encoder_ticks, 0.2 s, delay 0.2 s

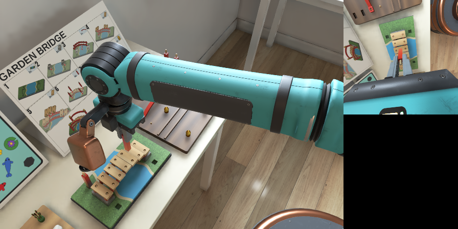R joints 3 3 95 0 82 -80, 690 -35 173, 0 0 -100, -97 23 0, 11. Camera 427 311 786, 22 -58 -79, -94 -35 -1
2084,2084,3128,2046,2977,1139,11

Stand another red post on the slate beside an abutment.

1974,2069,3158,2051,2964,1253,0
